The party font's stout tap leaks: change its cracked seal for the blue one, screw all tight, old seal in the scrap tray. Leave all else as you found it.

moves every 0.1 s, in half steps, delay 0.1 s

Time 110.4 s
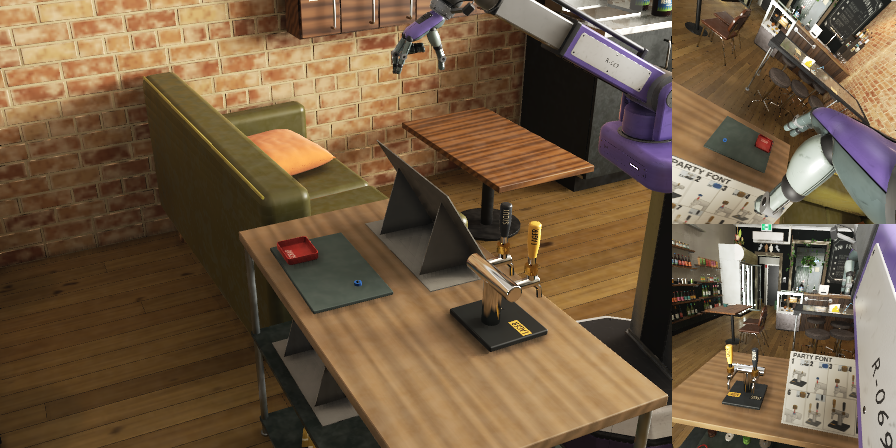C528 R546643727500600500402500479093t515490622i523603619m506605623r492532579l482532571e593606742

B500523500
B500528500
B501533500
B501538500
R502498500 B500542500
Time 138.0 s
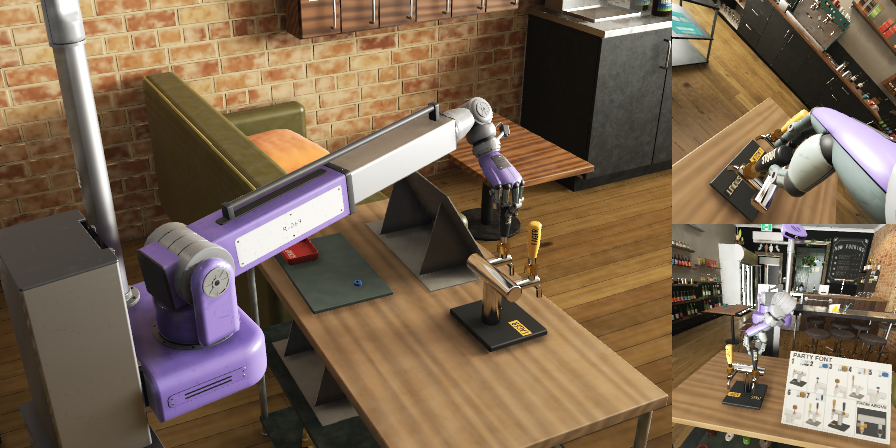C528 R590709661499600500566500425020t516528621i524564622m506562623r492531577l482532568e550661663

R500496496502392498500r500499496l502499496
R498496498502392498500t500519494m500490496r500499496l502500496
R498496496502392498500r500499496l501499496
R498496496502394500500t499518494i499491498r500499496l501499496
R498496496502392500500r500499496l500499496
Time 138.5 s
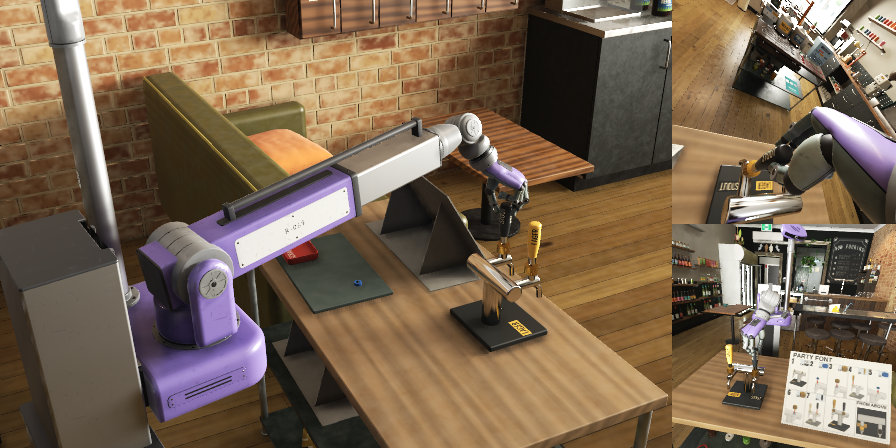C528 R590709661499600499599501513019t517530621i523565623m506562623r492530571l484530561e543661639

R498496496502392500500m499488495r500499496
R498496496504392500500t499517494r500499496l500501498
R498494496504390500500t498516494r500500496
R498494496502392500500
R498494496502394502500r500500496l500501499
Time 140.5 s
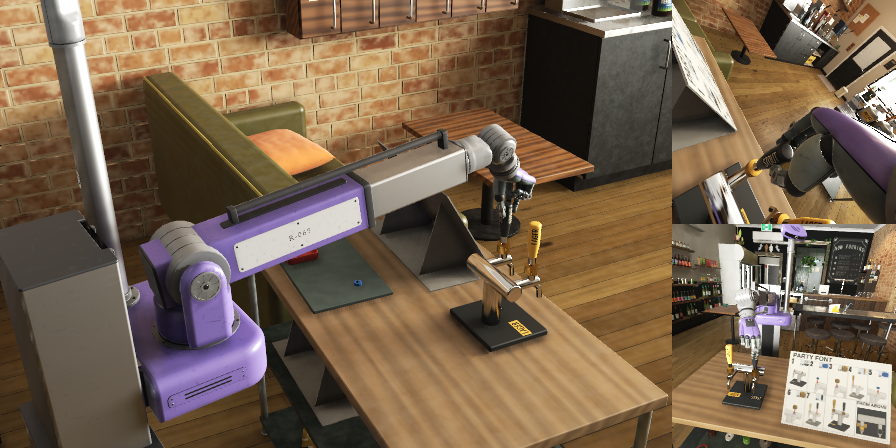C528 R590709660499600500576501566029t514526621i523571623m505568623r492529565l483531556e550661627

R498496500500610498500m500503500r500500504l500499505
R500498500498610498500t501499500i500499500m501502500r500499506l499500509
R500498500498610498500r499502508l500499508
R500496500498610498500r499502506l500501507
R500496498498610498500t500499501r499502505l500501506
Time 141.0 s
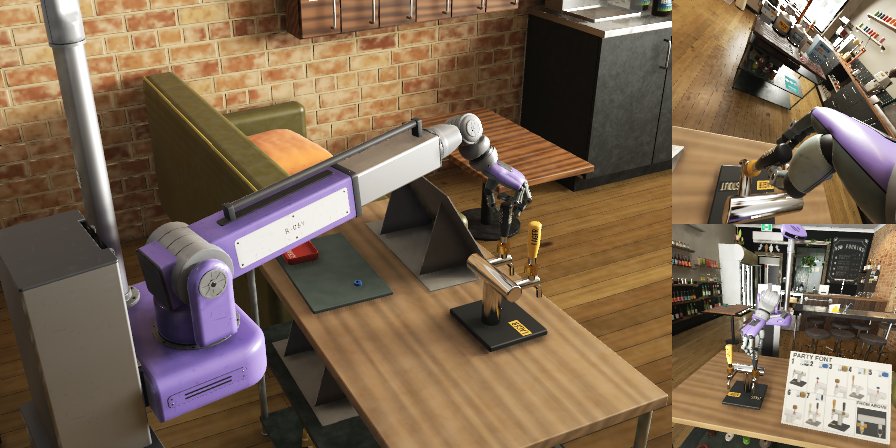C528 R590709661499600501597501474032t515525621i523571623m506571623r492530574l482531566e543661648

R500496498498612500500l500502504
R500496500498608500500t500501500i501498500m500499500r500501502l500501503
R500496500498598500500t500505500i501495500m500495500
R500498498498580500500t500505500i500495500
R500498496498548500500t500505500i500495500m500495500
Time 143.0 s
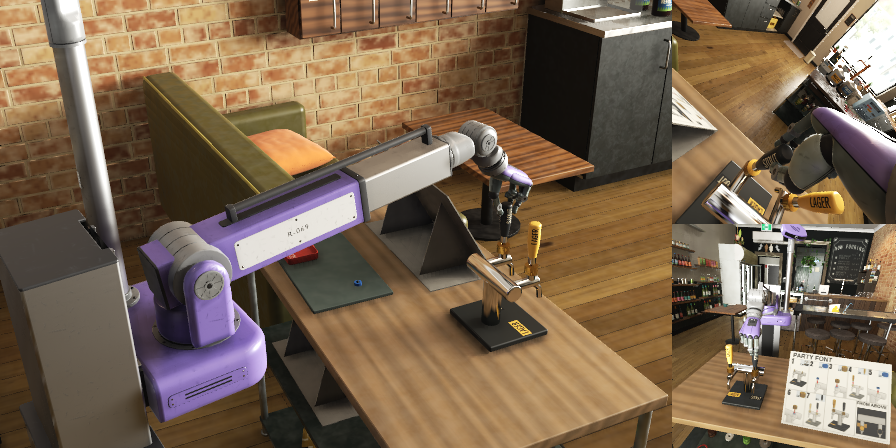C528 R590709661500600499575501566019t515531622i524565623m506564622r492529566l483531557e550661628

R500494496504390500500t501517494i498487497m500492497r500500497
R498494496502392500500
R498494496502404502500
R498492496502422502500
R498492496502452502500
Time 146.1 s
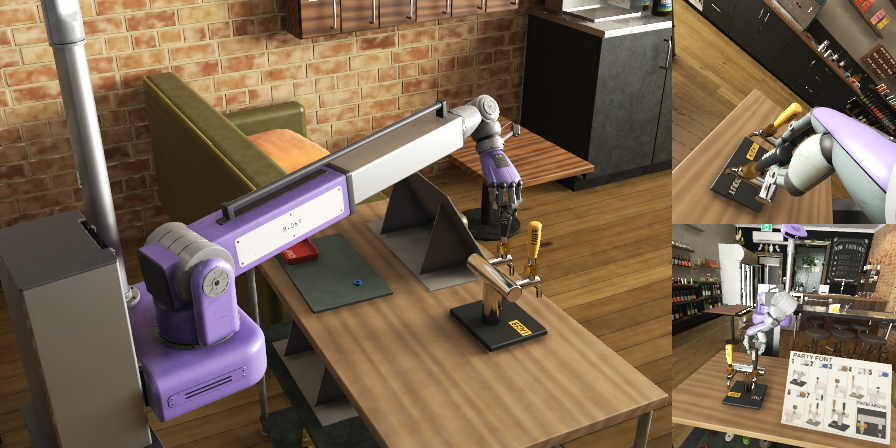C528 R590709661500600500534500406024t515528622i524568623m506564622r491531577l482532569e558661669

R500496496500440500500m500493497r500499496l501499496
R500496494500414500500t502519493i500494499m500491497r500499496l501500496
R500496494502400498500r500499496l501500496
R500496494502394498500i499494499r500499496l501500496
R500496496502392498500m500492497r500499496l501500496
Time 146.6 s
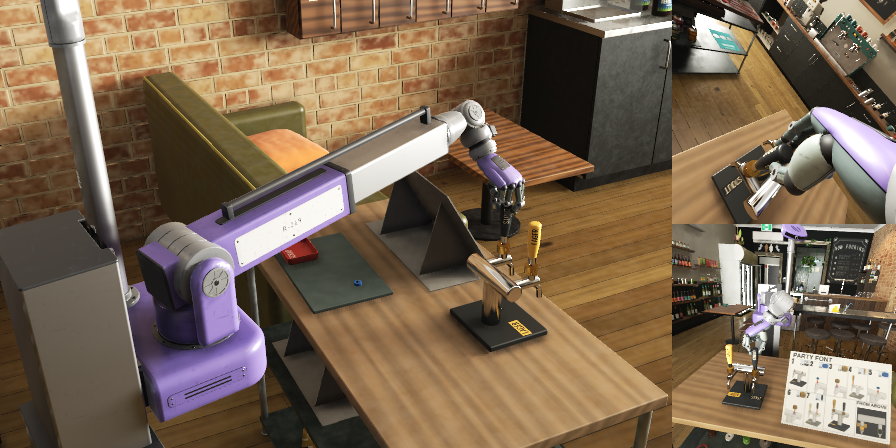C528 R590709661499600500585501447019t516530621i524565622m506563622r492530571l483531562e544661654

R500496496502392498500t500518493r500499496l501500496
R500494496502390498500t499518494r500499496l500500497
R500494496502392500500r500500496
R500494496502390500500
R500494496504392500500
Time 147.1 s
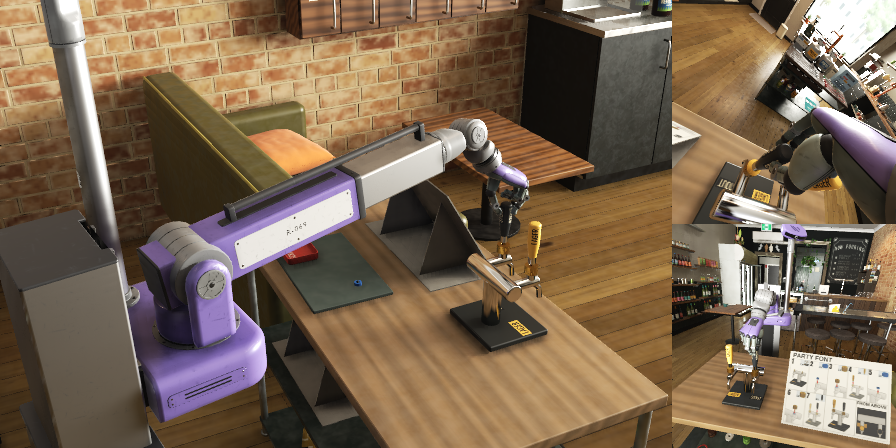C528 R590709661499600498591502541019t517531621i523566622m506563622r492528566l483531557e547661631

R498494498504392500500i499492498r500500497
R498494498504392500500
R498494498502392500500
R498492498502404500500
R498492496502422502500t499516494m500489496
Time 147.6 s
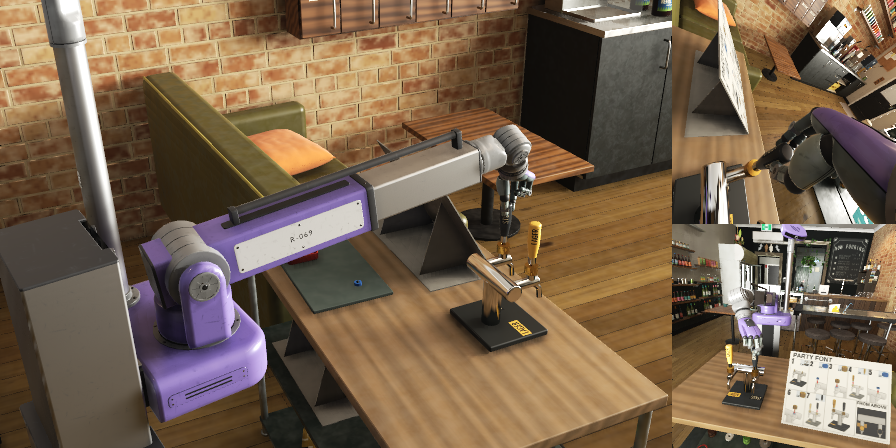C528 R590709661501600499518501598019t515531621i523567622m506564622r492528565l483531556e568661622

R498492496502452502500
hold
hold
hold
R496496498t500508497i500496499m500494498r500500499
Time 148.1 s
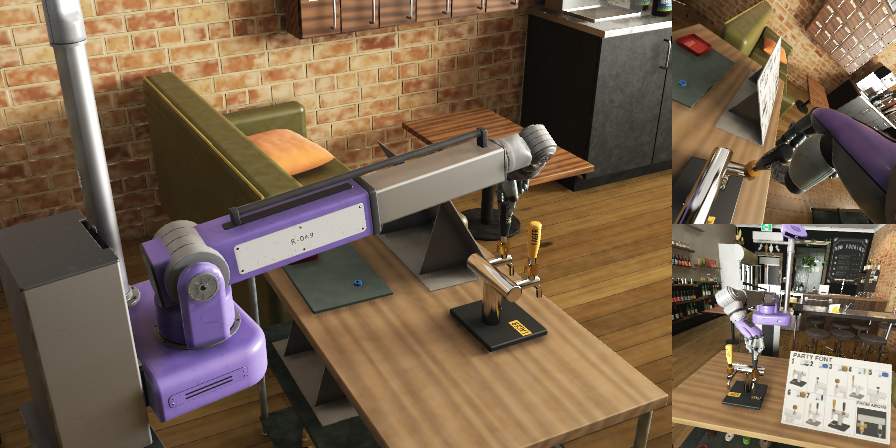C528 R590709661501600500489500599019t514531621i523567622m506565623r492528564l483531556e574661623

R496496498500506502500t501500500i500501500m500499500r500500501l500500501
R498496496500532502500t500499500m500501500r499500500l500500499
R498498496500560500500r500500499l500500499
R496498498498586500500t500499500i500501500m500500499r500500499l501500500
R498498498498602500500i500501500m500500499l500500501
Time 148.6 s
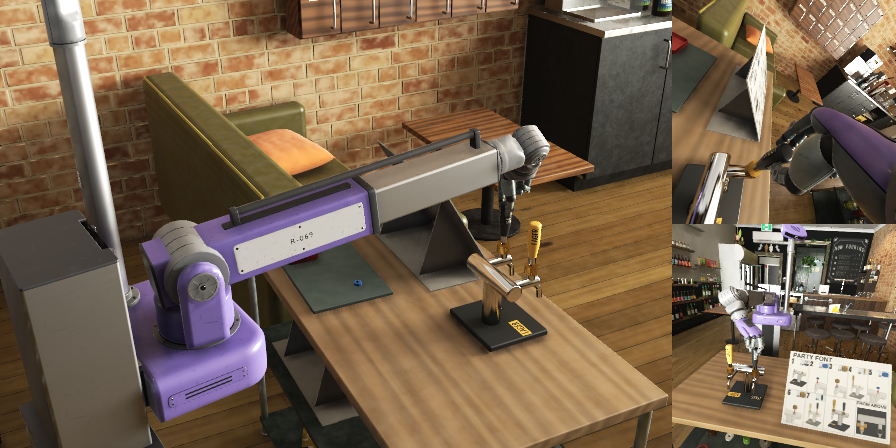C528 R590709661500600500510500599023t514530621i523568622m506567623r492528565l483531556e568661622

R500498498500608498500t500497500i500503500m500502499
R498496498500608496500
R498496500500610496500r500500501
R498496500500610498500t501497500i500501500m500502500r500501505l500499505
R500496500500608498500r500501506l500500509
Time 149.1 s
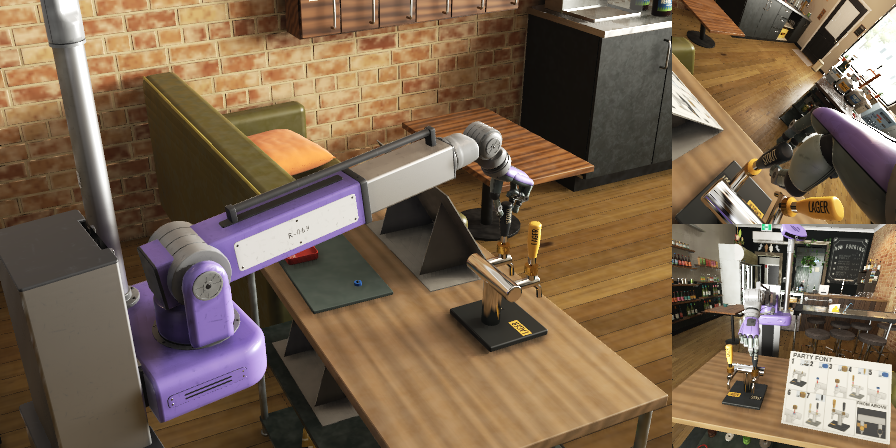C528 R590709661499600500591501540029t514527621i523571622m506570622r492528565l483531556e544661634

R500496500498610496500m500501501l500500506
R500496500498610496500r499502505l500502508
R500496500498610498500i500499500r499502505
R500496498498608500500r500501503l500501506
R500496500498608500500t500501501i500502501m500498500r500501503l500501504
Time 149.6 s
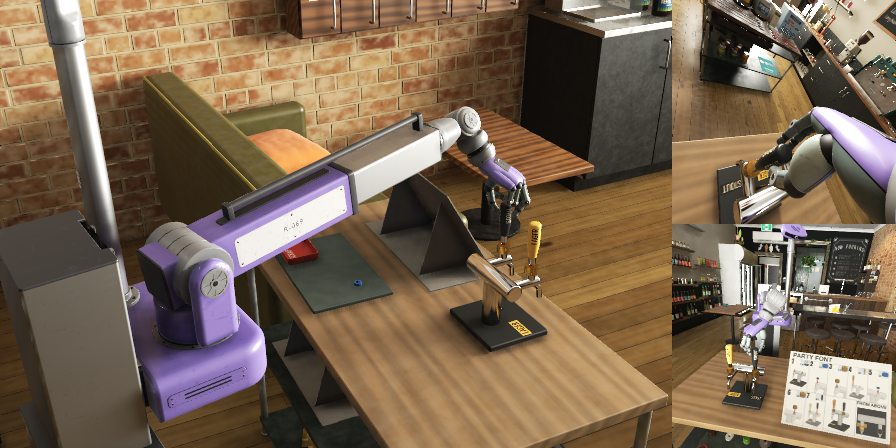C528 R590709661499600501584501446032t515525621i523571622m506571623r491531576l482532567e547661658

R500496500498596498500t500504501i500499501m500494500r500500502
R500496498498578500500i500495500
R500496498498548500500t500505500i500493500m500495500
Rt501502499m500499499
R500498496498502500500t501508497i500497499m500497498r500499498l501500499
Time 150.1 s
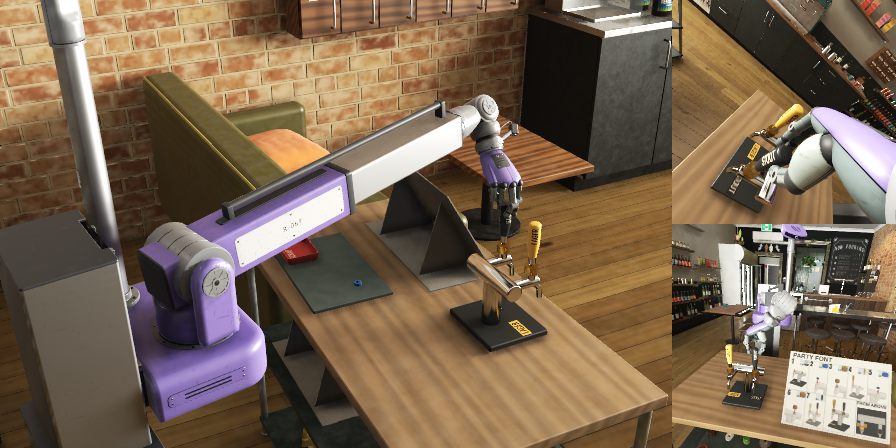C528 R590709661500600500533500406023t514527623i523567623m506565623r491531578l482532570e558661669

R500498496500494500500t502514495i499495498m500494497r500499496l501499497
R500498496500470500500t502516495i499494498l502499496
R500496496500442500500t503517494i499493498m500494498r500499496l502499496
R500496496500416500500t502518494m500493498r500499496l502500496
R500496496502400500500t502520493i499492498m500493497r500499496l501499496
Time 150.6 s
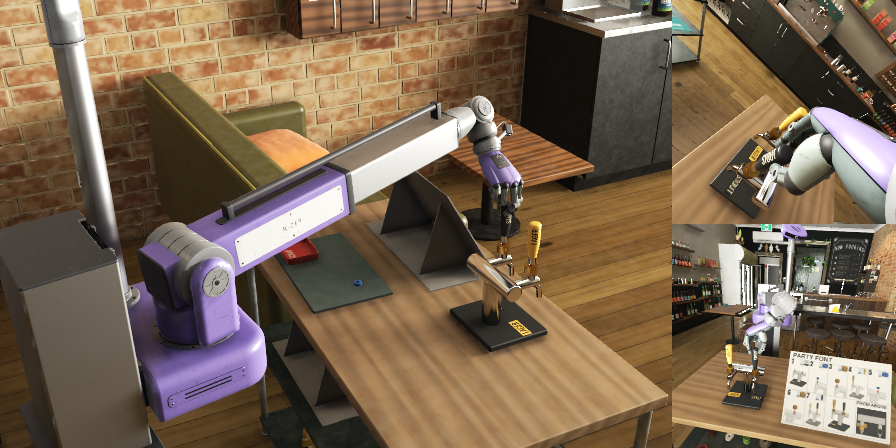C528 R590709661500600500553500415020t515529621i523565622m506563622r492530575l483531566e553661666

R500496496502392498500r500499496l501499496
R500496496502392498500r500499496l500499496
R500496496502390498500t501519493r500499496
R500496496502390498500t500519493i499491498r500499496l500500498
R498496498504392498500m500492497r500499496
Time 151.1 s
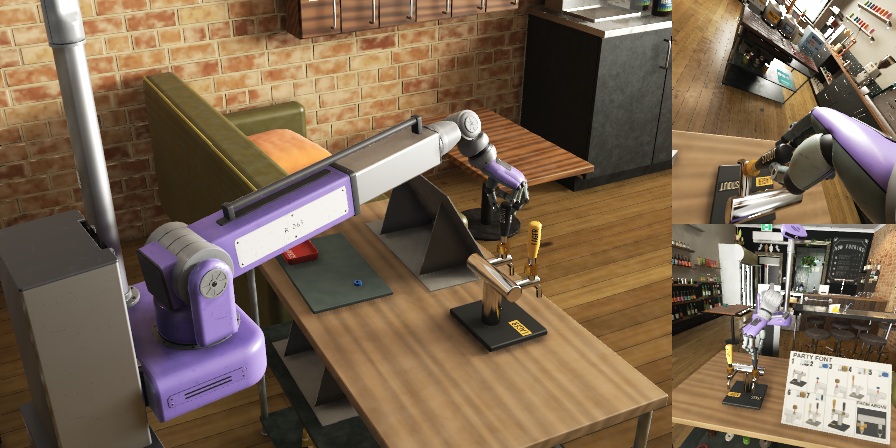C528 R590709661499600499600501504019t516530621i523565622m506563622r492529569l483530559e543661639

R498494498504392500500
R500494496502390500500t500518494r500500497l500501499
R498494498502390500500
R498494498504392500500
R498494498504392502500t500517493m499490496r500501498
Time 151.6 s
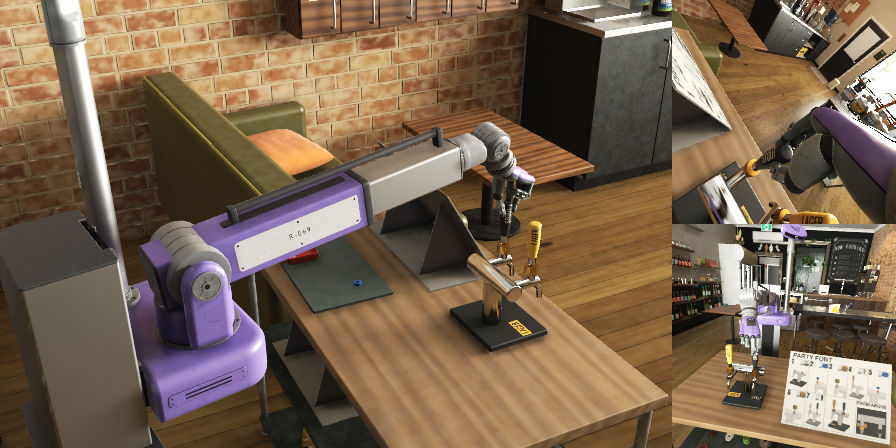C528 R590709661500600498553501585019t515531622i523566623m507564622r492528566l483531557e558661623

R498494496502404502500
R498492496502420502500
R496492496502452502500
hold
R496494496500496502500
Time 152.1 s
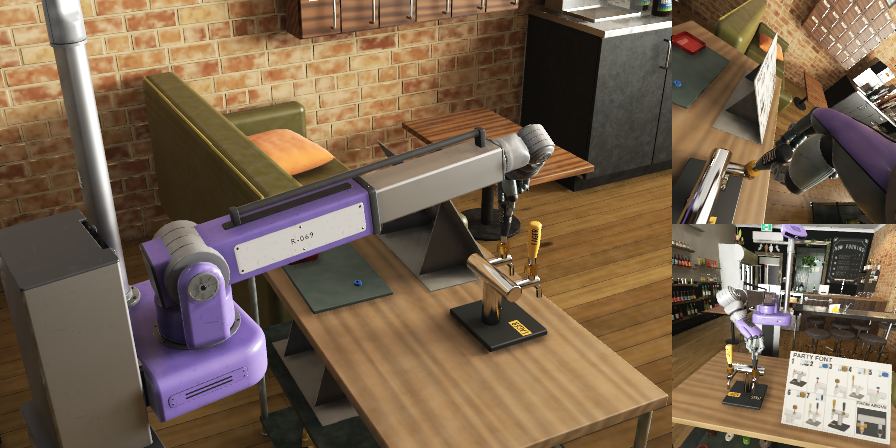C528 R590708661500600500489500599019t514531621i523566623m506564622r492529565l483531557e573661623

hold
hold
Rt501508497i500495499m500494498
R498496496500506500500t501500500i500499500m500499500r500499500
R498498496500532500500t500499500i500501500m500501500r500499500
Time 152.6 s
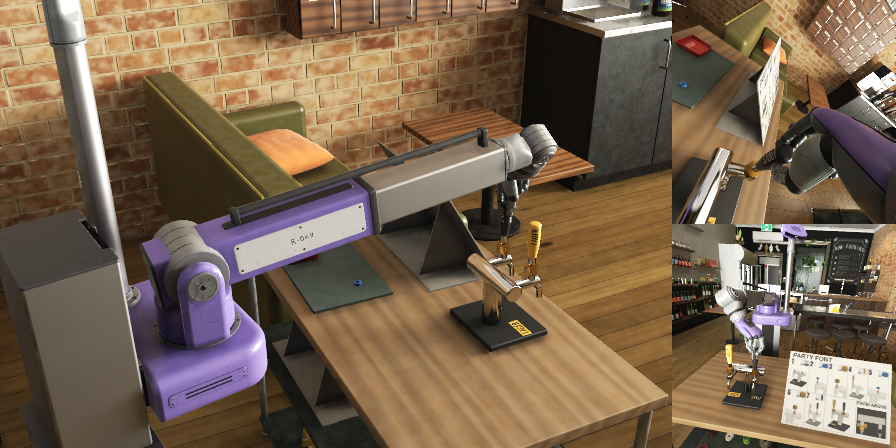C528 R590708661500600500490500600020t513530621i524566623m506565623r492529565l483531557e574661623

R498498496500560500500r500500499
R498498498498586500500t500499500i500501500m500500499r500501500
R498498498498602500500i500501500m500500499
R498498498500608498500t500496500i499504500m500503500
R498496498500608498500
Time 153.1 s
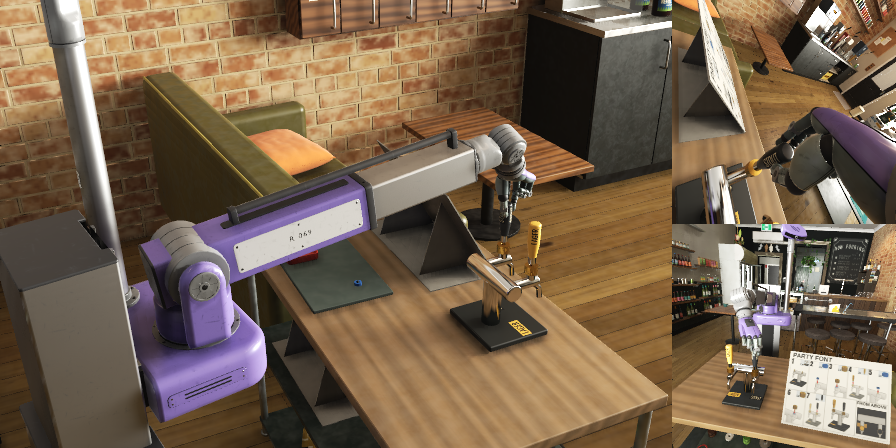C528 R590709661499600499562501579026t513528622i524570623m506568622r492529565l483531557e554661625

R498496500500608498500m500502500
R498496500500608496500t501498500m500501500r500500503l499501504
R500496500498608496500i501499500l500500505
R500496500498608498500t501498500m501501500r499502509l500501509
R500498500498612498500l500500506
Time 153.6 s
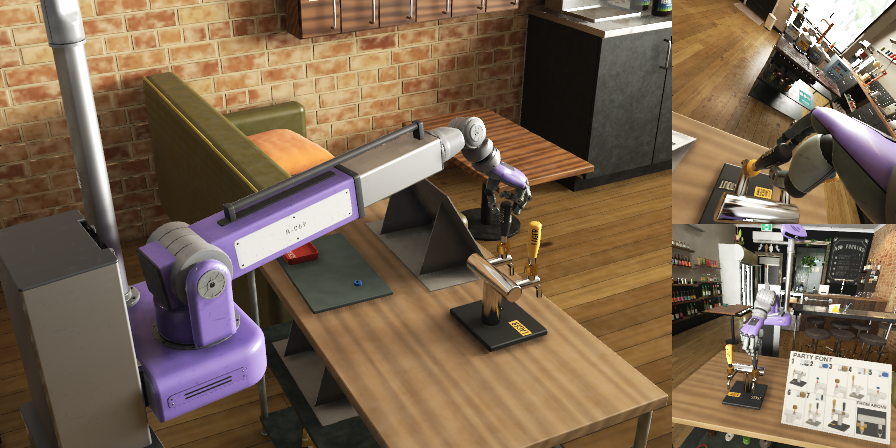C528 R590709661499600500600501493031t514525621i524571623m506570622r492529570l482531562e543661643

R500498500498610498500t501499500r499501506l500500503
R500496500498610498500r500501503l500501502
R500496498498608500500t501501500i500499500m500499500r500501503l500501505
R500496498498596500500t500504500i500496500m500496500
R500496498498578500500i500496500
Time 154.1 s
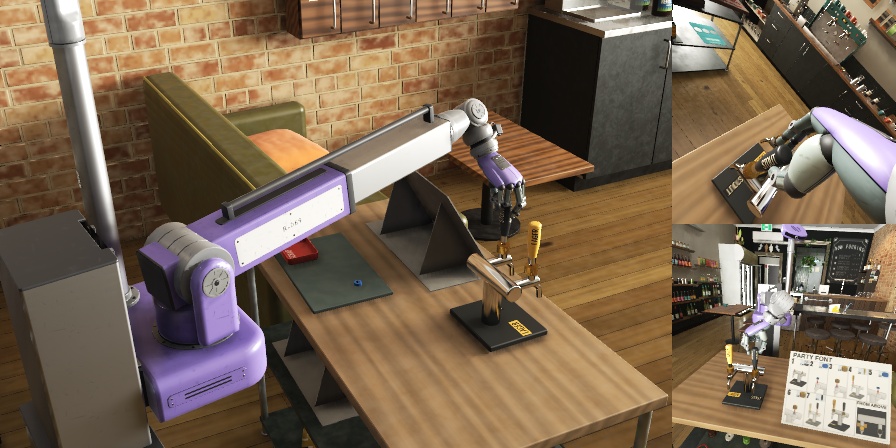C528 R590709661500600501552501415030t515525621i524570623m507569622r491532578l482532569e553661665

R500496498498548500500t500504500i500495500m500496500
Rt501498500i500495500m500496500
Rt501502500i500499500m499500500
R500498498500494500500t502509498i499498499m500498499r500499497l500500499
R500498498500468500500t502517495i499495498m500495498r500499496l501499496
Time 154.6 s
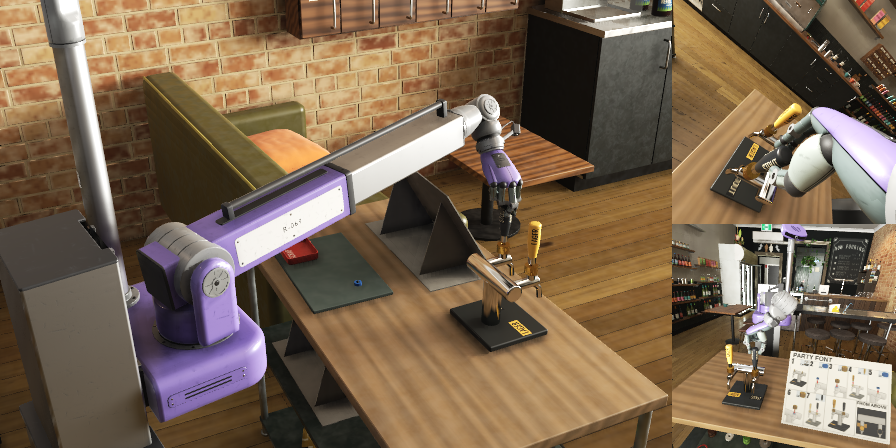C528 R590708661500600500535500406023t515527622i524565623m506565622r491532578l482532570e558661669

R498498496500440500500t502521493i499492498m500492497r500499496
R498496496500416500500t502519493i499492498r500499496l502500496
R500496496500402500500t501519493i499491498m499493497r500499496l502500496
R500496494502394500500r500499496l501500496
R500496494502390498500i499490498r500499496l501499496
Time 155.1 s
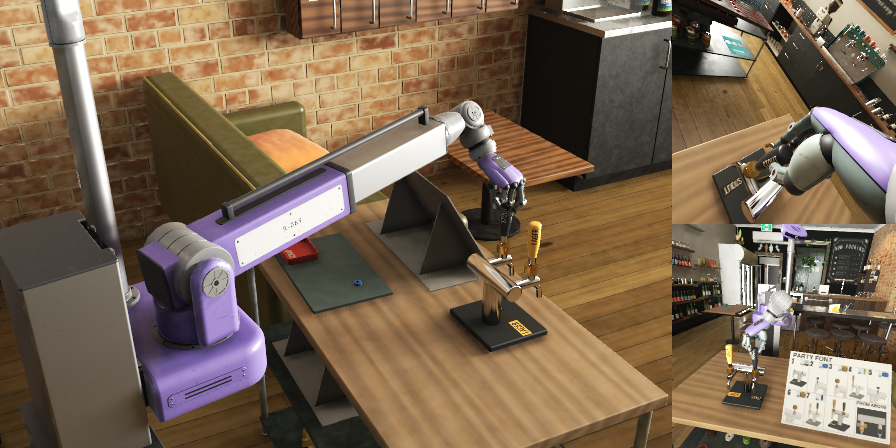C528 R590709661499600499585501447019t516529621i524564622m506563622r492530573l484531564e547661659

R498496496502392498500r500499496l500499496
R498496496502392498500r500499496
R500496496502390500500t500518494r500499496l500500498
R500496494502390500500t499518494r500500496l500501498
R500494494504390500500
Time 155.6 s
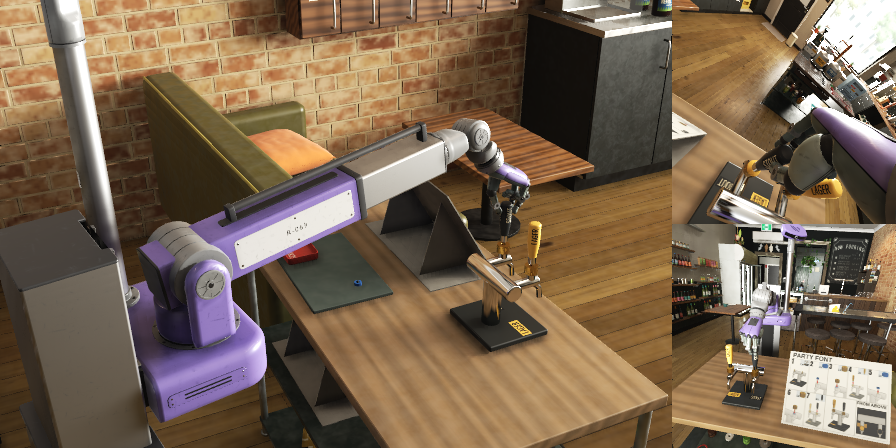C528 R590708661499600498586501550019t516530621i524565623m505564621r492529567l483531558e547661631

R498494496504392500500t499517494i498489497r500500496
R500494496502392500500
R500494496502394500500
R500494496504404502500
R500492496502420502500
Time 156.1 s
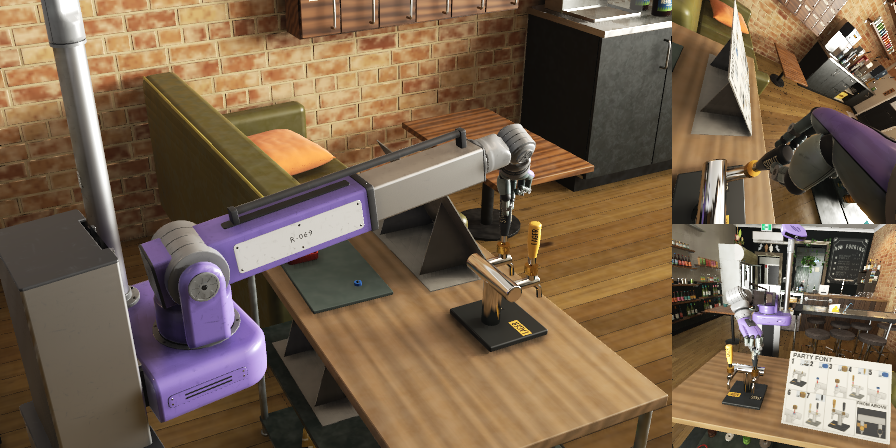C528 R590708661501600499509500600019t515530621i524565623m505564622r492529565l483531557e568661622

R500492496502454502500
R500494496502482502500
hold
hold
R498496496500502500500t500513496i499491498m501493498
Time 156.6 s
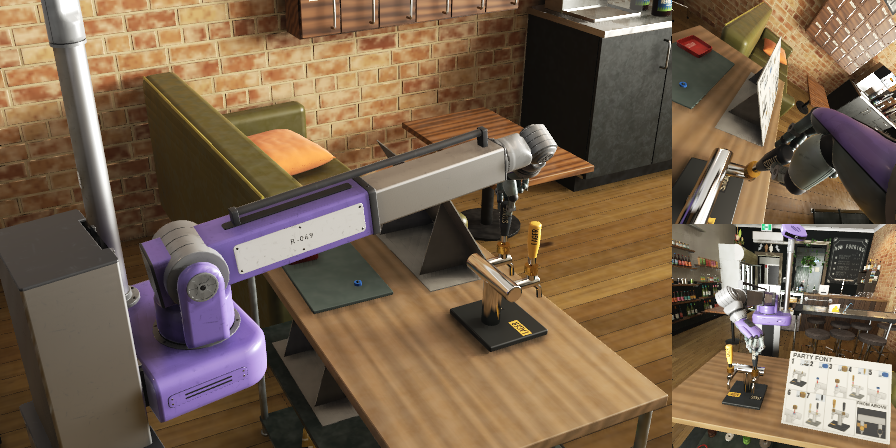C528 R590708661500600500488500599019t515531621i524565623m505564622r492529565l483531557e574661623

R498496496500508500500t500504499i500497500m500498500r500500499
R498496496498532500500t500499500i500501500m499500500r500500499
R498498496498560500500m499500500r499500500
R498498496500584500500t501499500i499501500m500500499r499500500
R500498498500600500500m500500499r500500499
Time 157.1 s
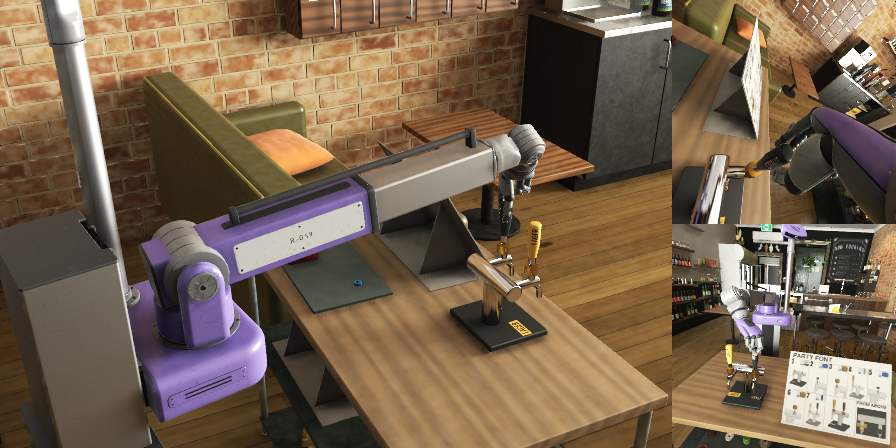C528 R590708661499600499527501596023t514529621i524567623m505567623r492528565l483531557e564661622

R500498498500608498500t500497500i500502500m500502499r500500499
R498498498500608498500t500496500i500503500m500503500
R498496498500610498500i500502499m500502500
R498496500498610496500t500498500r500500501l500500502
R498496500498610496500m501501500r500501506l500500506
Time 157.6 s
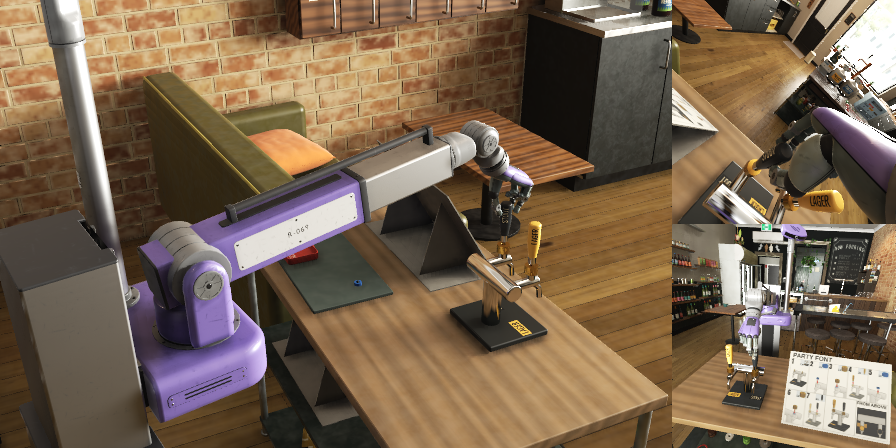C528 R590709660498600500591502540029t515525622i524570623m505569622r492528565l483531557e547661630

R500496500498608498500t500499500l500500509
R500496500498610498500m501501501l500501509
R500498500498610498500r500501503l500501505
R500498500498610498500m500501501r500501503l500501504
R500496498498608500500t500501500i500502500m500499500r499502505l500501505
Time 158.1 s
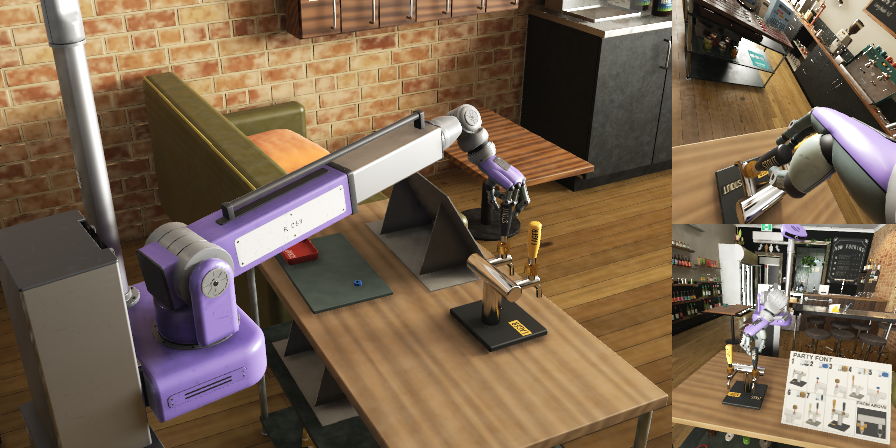C528 R590709661500600501578501438031t515525621i524570622m506571623r492530574l482532566e547661658

R500496498498596500500t500504501i500498501m500495500r499501504
R498496498498578500500i500494501
R498496498498546500500t501500500i500494500m500495500
Ri500495500m500496500
Rt501505499i500497500m500499500
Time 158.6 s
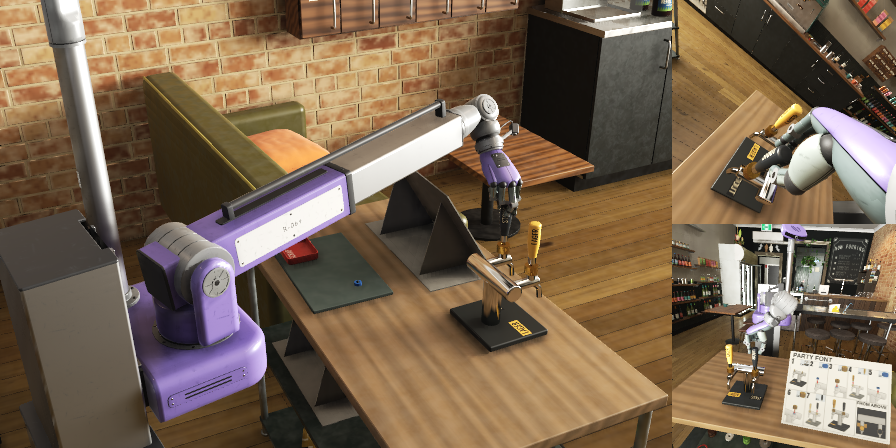C528 R590708661501600500534500406024t515526622i524565623m506564623r491531578l482532570e557660669

R500498498500494502500t501512497i499494499m500497498r500499497l501500499
R500498498500470502500t502519494i499491498m500494497r500499496l501499496
R500498496500442500500t502522492i498489497m500491496r500499496l502499496
R500498496500416500500i498489497r500499496l502500496
R500496496500400500500i498488497r500499496l502500496
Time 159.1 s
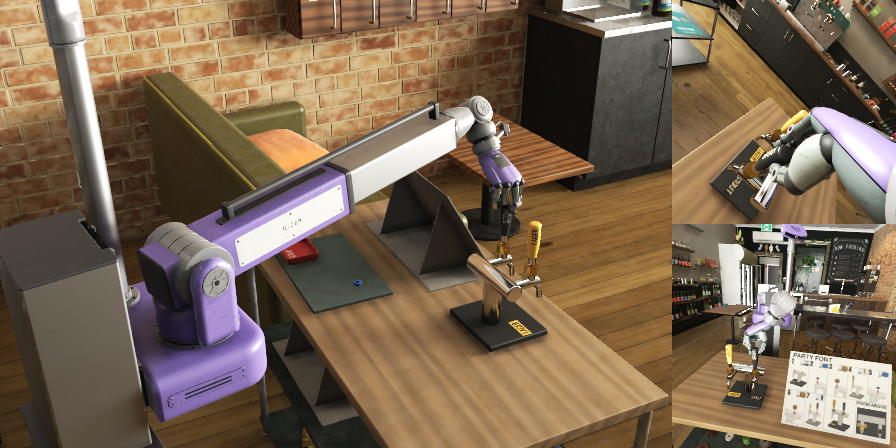C528 R590708661499600500559500419019t515529621i524563623m506563622r491530575l483531566e553661666

R500496496502392498500m499492497r500499496l501499496
R498496496502392498500r500499496l501499496
R498496496502392498500r500499496l501499496
R498496496502392500500r500499496
R498496496502390500500r500499496l500500498
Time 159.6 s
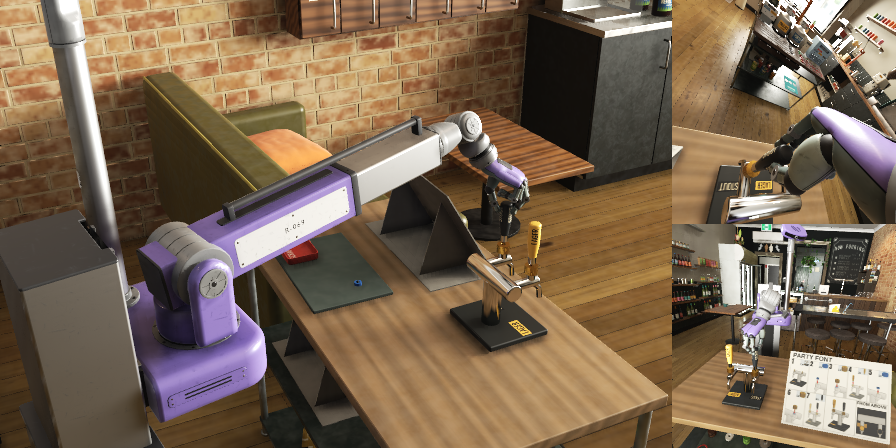C528 R590708661499600499599501513019t516530621i524564623m506563622r492529569l484530559e543661640

R498496496504392500500t501520493r500500496
R498494496504392500500
R498494496502390500500r500500497l500501499
R498494496502392500500
R498494496504394502500
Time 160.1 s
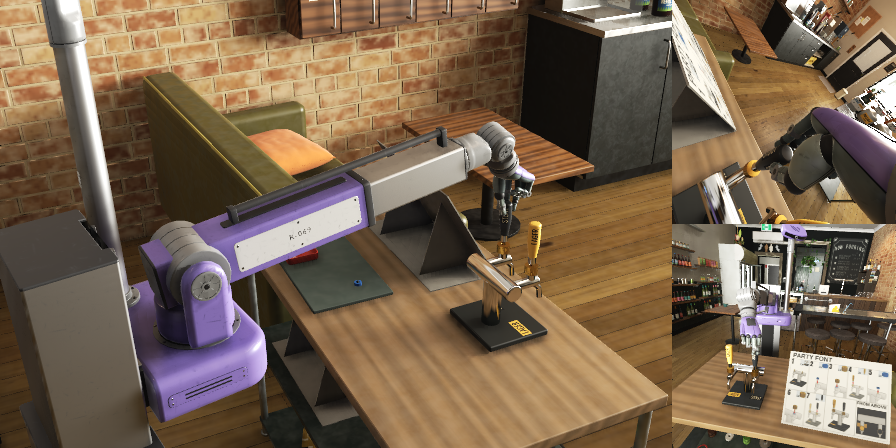C528 R590708661501600498544501590019t515530622i524564623m506563622r492528565l483531557e558660624

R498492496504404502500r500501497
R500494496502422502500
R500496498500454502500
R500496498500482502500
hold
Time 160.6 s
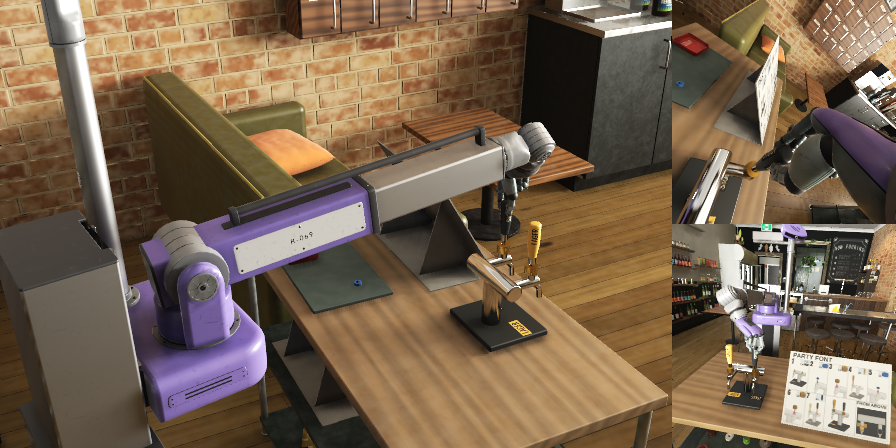C528 R590707661501600500489500599019t515530622i524564623m506563622r492529564l483531556e573660623

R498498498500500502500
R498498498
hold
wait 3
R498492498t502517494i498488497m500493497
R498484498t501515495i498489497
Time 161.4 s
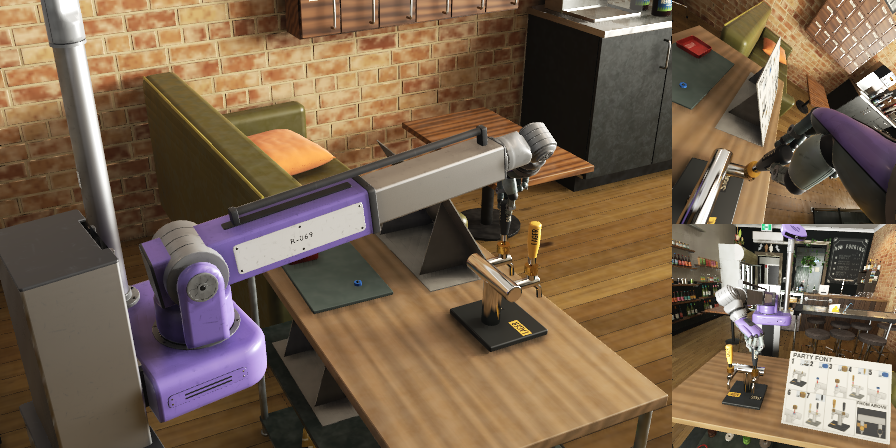C528 R590707661500600500489500599019t515530622i524564623m506563622r492529564l483531556e574660623

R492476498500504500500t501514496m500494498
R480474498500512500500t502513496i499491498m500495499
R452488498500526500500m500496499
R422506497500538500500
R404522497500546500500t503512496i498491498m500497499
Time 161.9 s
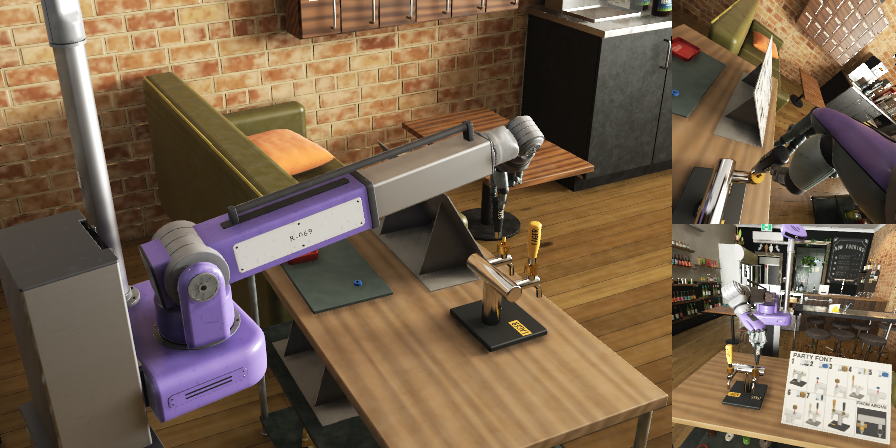C528 R581704661500600500506500600019t514530622i525564623m506562622r492529564l483531556e560657622

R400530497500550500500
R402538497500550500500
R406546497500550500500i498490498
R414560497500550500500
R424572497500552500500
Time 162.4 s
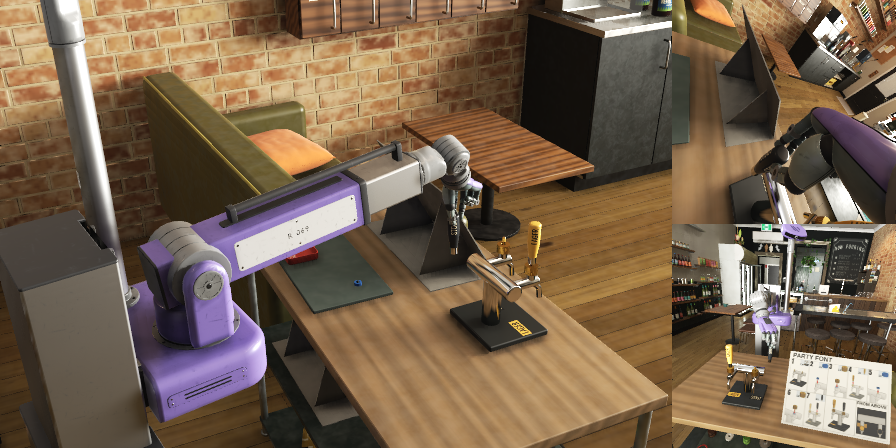C528 R556716660500600500550500586019t514529622i524564623m506562622r492529564l483531556e524668620

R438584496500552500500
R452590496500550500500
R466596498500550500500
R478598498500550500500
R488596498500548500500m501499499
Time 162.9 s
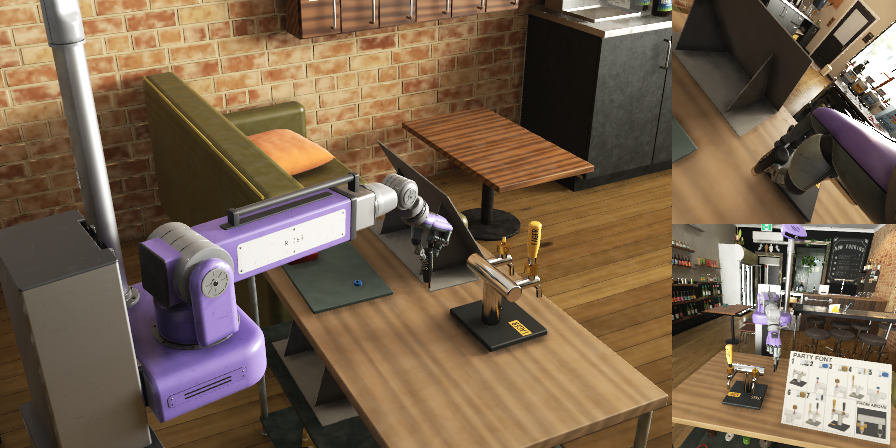C528 R544741660500600500584500554019t514529622i524564623m506562622r492529564l483531556e504689625

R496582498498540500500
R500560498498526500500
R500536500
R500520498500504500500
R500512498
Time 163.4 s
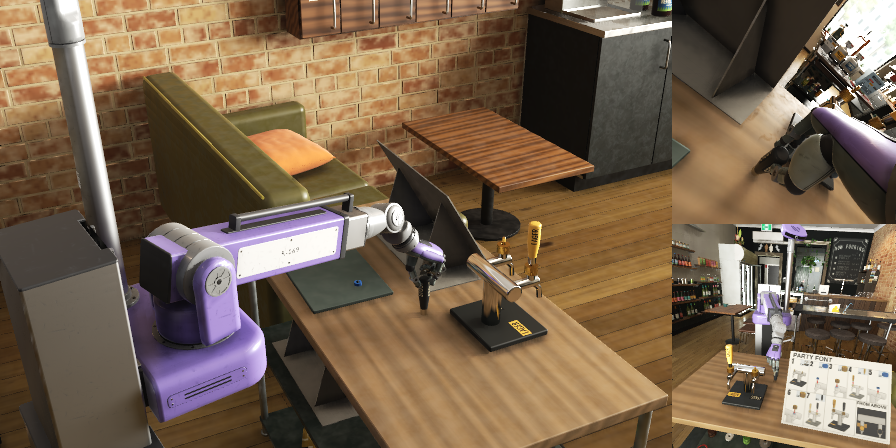C528 R544755660500600500593500536019t514529622i524564623m506562622r492529564l483531556e502700629

R500510498500500500500
R500510498
hold
hold
R502498500500500500500
Rt504512497i498492499
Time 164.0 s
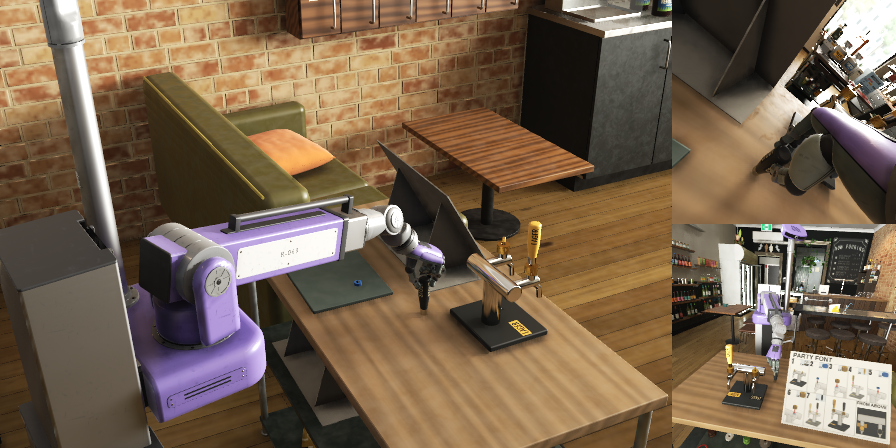C528 R544756660500600500593500536019t514529622i524563623m507563622r492529564l483531556e501701629

R500500498
hold
hold
hold
R500498498
hold
